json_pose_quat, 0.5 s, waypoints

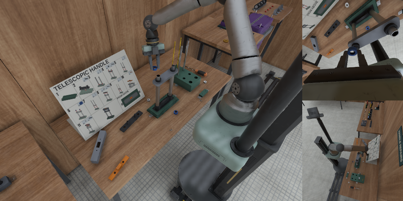R 494 61 1026, -32 19 -93, -50 -86 0, 27. Base. Camera -46 653 1633, 46 -49 -74, -72 -69 0
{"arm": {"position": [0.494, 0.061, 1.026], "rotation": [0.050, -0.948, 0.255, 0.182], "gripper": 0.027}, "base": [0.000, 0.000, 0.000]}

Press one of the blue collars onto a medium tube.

{"arm": {"position": [0.483, 0.054, 1.030], "rotation": [0.050, -0.948, 0.254, 0.185], "gripper": 0.000}}
